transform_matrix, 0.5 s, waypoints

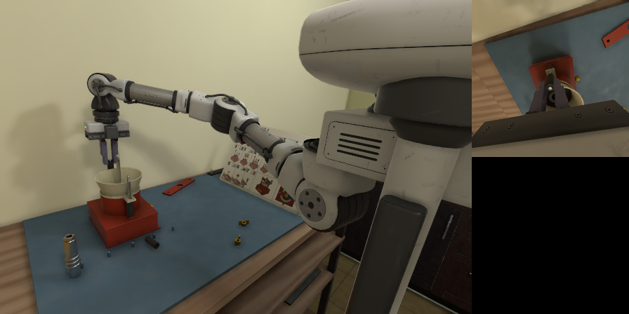R 849 199 1103, 0 1 -100, -5 -100 -1, 15. Base. Camera 89 435 1362, 65 -69 -30, -71 -70 7
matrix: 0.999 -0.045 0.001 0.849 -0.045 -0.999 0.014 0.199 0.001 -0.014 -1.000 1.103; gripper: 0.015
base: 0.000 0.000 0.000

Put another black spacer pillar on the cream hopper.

matrix: 0.999 -0.037 0.007 0.848 -0.037 -0.999 0.008 0.199 0.007 -0.008 -1.000 1.084; gripper: 0.000
